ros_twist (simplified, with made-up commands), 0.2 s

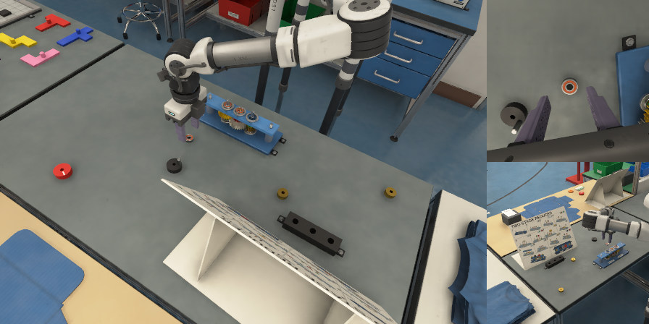R 684 -109 44, -1 -1 -100, -100 -2 1, 50. Base. Camera 1132 273 662, -56 -26 -79, -52 85 9

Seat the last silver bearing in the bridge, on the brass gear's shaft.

twist: {linear: {x: 0.005, y: 0.000, z: -0.037}, angular: {x: 0.00, y: 0.00, z: 0.00}}
gripper: {position: 0.050}
cmd_vel: {linear: {x: 0.000, y: 0.000}, angular: {z: 0.00}}
